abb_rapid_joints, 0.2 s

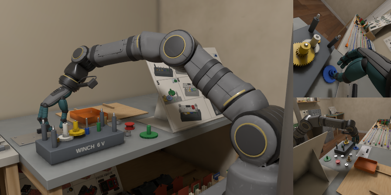R joints 1 46 26 58 17 64 -73, 569 215 53, 0 0 -100, 15 99 0, 22, tips 12 22 105, 20 57 105, 6 57 106. Torso joints 388. Base. Camera -160 508 290, 73 -65 -20, -67 -75 -1
MoveAbsJ [1.5,46.5,25.7,57.6,17.1,64.5,-72.6], vmax, fine, tool0;
g_MoveTo 21.8;
Set_thumb [12.4,22.3,104.8];
Set_index [20.1,56.6,105.3];
Set_middle [5.8,56.8,105.5];
Set_torso [387.6];
Set_base [0.0,0.0,0.0];

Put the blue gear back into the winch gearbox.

MoveAbsJ [1.2,48.3,25.8,55.7,16.7,65.1,-73.6], vmax, fine, tool0;
Set_thumb [12.2,22.4,104.8];
Set_middle [5.8,56.9,105.5];
Set_base [-0.1,0.0,0.0];
